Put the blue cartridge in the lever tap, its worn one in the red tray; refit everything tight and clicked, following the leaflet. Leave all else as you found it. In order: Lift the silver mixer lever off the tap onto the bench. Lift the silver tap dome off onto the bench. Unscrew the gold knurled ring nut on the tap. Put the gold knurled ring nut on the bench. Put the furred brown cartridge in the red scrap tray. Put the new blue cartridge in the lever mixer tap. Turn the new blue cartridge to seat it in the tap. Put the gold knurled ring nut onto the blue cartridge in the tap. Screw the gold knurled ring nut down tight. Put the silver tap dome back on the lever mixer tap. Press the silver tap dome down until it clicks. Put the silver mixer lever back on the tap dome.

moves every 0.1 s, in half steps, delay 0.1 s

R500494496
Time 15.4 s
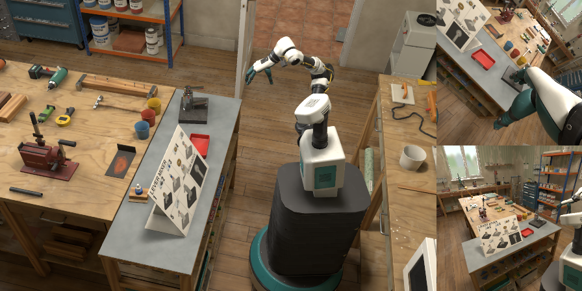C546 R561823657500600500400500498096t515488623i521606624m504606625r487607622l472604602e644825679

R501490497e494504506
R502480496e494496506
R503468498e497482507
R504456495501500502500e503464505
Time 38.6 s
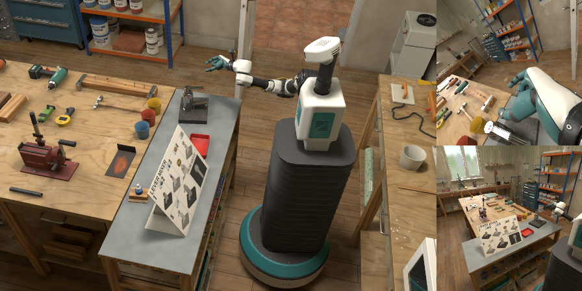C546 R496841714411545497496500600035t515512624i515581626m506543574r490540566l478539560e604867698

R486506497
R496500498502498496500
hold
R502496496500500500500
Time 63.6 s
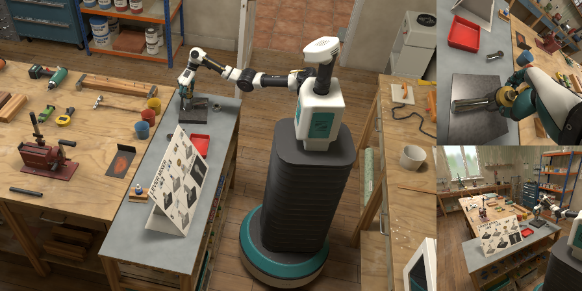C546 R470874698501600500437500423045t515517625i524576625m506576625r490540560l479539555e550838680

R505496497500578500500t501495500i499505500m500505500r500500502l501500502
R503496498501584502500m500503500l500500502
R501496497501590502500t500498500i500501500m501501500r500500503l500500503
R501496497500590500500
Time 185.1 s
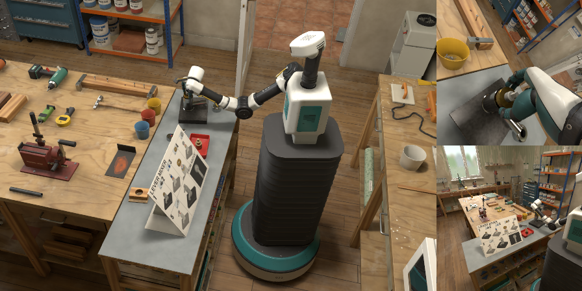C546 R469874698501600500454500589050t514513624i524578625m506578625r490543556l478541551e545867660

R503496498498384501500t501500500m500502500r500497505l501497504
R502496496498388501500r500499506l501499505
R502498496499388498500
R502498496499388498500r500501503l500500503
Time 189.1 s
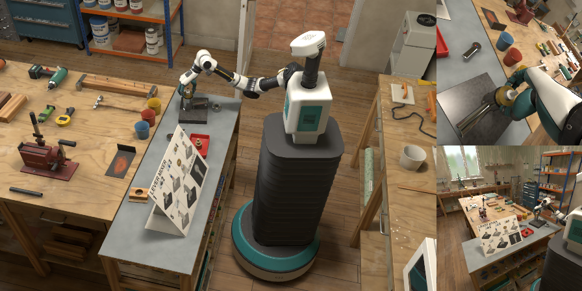C546 R470874698500600500408500460041t514519624i524575625m505575625r490543556l478542551e559863696

R499496498500532500500
R499496498503532501500
R499496498503532501500
R499494498503532501500
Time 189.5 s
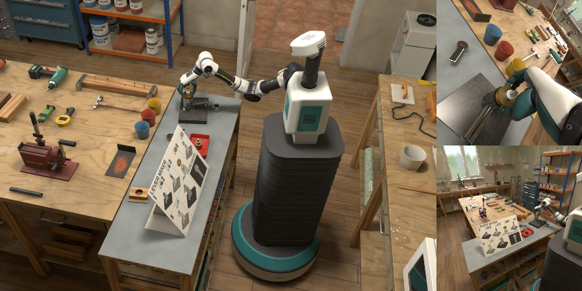C546 R470874698500600500402500481041t514519624i524575625m505575625r490543556l478542551e560866693

R499494498500532500500
R499496498500532500500
R499496498500532500500
R499494498502532499500
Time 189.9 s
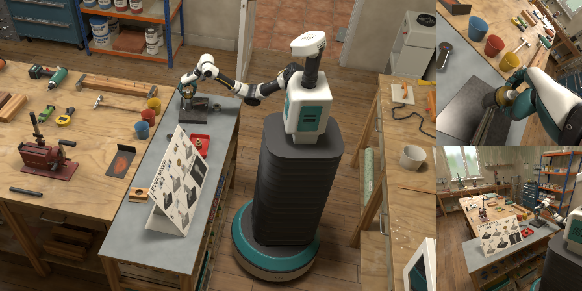C546 R470874698500600499400500504041t514519625i524575625m505574625r490543556l478542551e559869688

R499494498502534499500
R499496498503532501500
R499494498503532501500
R499494498502532499500
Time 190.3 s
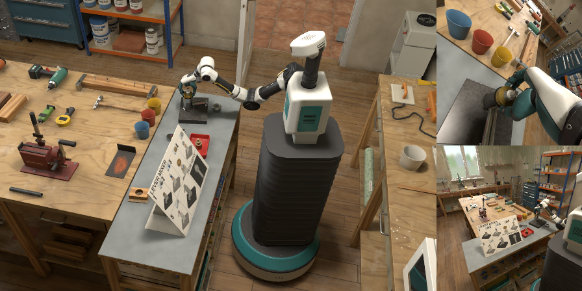C546 R470874698500600500403500526041t514519625i524575625m505574625r490543556l478542551e558871681

R497494499502532499500
R499494498500532500500
R499494498501532502500
R499496498503532501500
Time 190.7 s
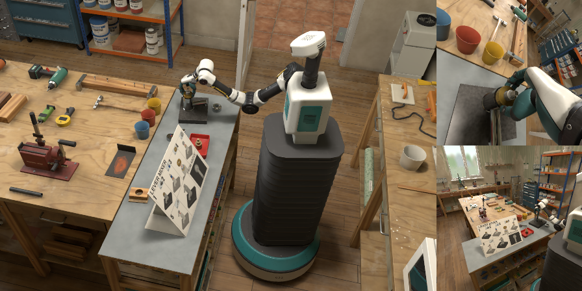C546 R470874697500600499412501547041t513519625i524575625m505574625r490543556l478542551e555872675

R499494498502532499500
R498494501502532499500
R498494501502534499500
R500494500502534499500
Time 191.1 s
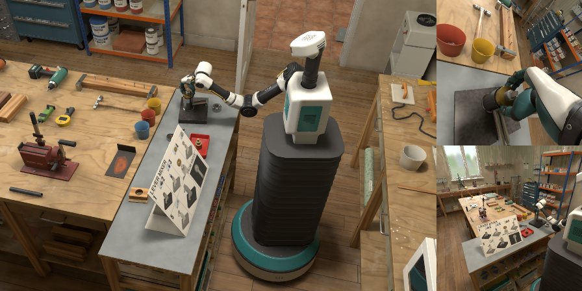C546 R470874697500600500424500566041t513518624i524574625m505574625r490543556l478542551e552872669

R500494500502532499500t508541485i497482495
R500494500500532500500
R500494500500532500500
R498494501503532501500
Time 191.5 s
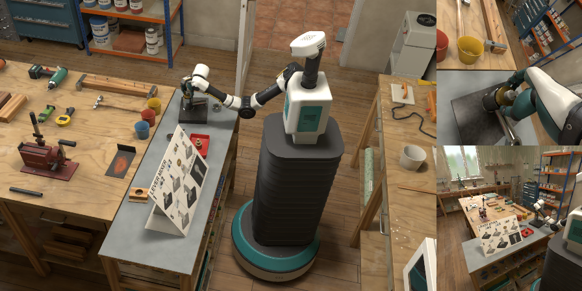C546 R470874697500600499441501581041t513518625i523575625m505574625r490543556l478542551e549870664

R499494498503532501500
R500494500502532499500
R500494500502534499500
R500494500502534499500
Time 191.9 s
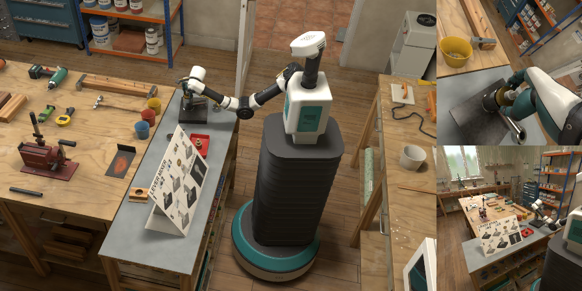C546 R470874697500600500461500592041t512518624i523574625m505574625r490543556l478542551e546868660

R500494500500532500500
R501494502500532500500
R501494502502534499500
R501494502502534499500t512541486
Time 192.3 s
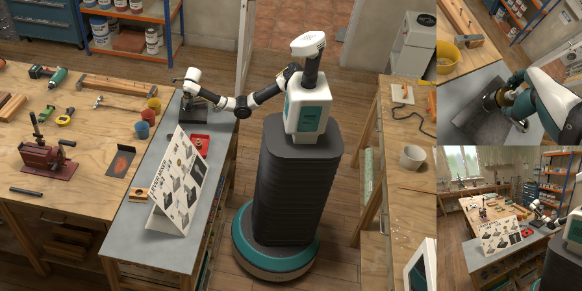C546 R469874697500600500482500598041t510519624i524574625m505575625r490543556l478542551e543865658

R503494501502524499500
Rt514541485
R503494501500506500500
R503494501500506500500
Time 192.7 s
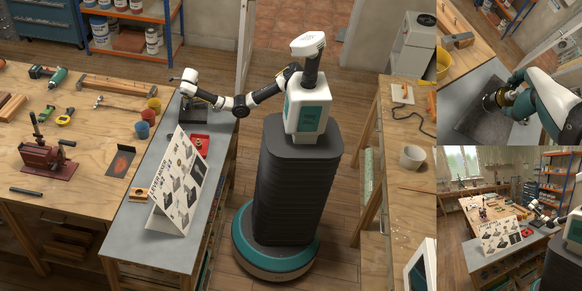C546 R469874697500600500494500600041t509519624i524574625m506575625r490543556l478542551e541863657

Rt515541485
R503494501502504499500
R503494501502504499500
Rt516541485
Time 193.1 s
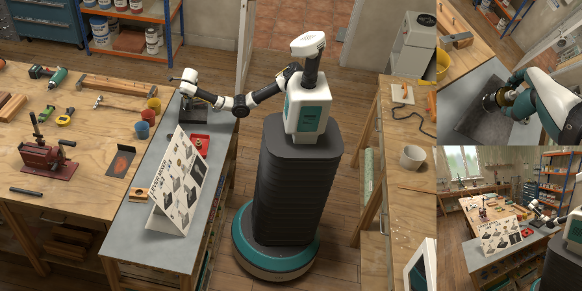C546 R469874697500600500496500600041t510519624i524574625m506575625r490543556l478542551e540862657

hold
hold
R503494501500510500500
R501494502502516499500
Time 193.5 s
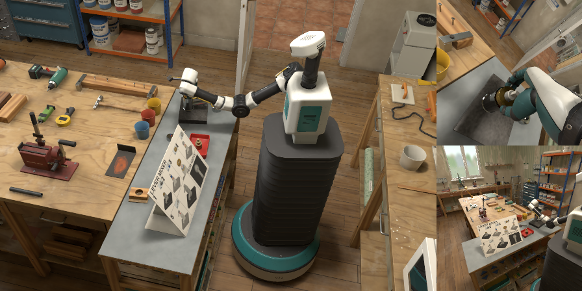C546 R469874697500600500497500600041t513519625i524574625m506575625r490543556l478542551e540862657

R501494502502520499500
R503494501502518499500
R503494501500512500500
hold
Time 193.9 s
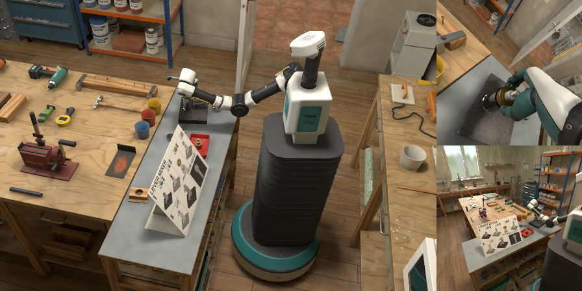C546 R469874697500600500507500600041t513519624i524574625m506575625r490543556l478542551e539860657

hold
R503492501502498499500t511532491i497486497m500486496
R503492501502494499500t504511498i499495499m500495499
Rt500499500i500501500m500501500
